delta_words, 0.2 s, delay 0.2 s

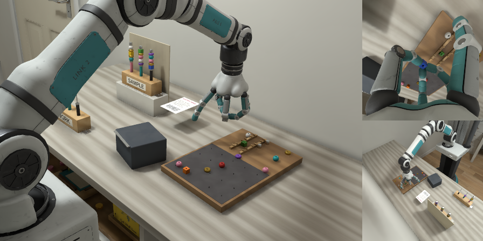R 154 519 1039, 0 100 6, 39 6 -92, 12, tips 0 -14 131, 90 -29 145, 9 12 132, -8 11 131, -90 -29 145. Base. Camera 622, 2 46 89, 100 -3 0

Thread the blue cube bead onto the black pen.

R left 76 up 17 away 16 ccw 33 close 12t500505497i500500500m496495496r503496497l500500500 B500500500
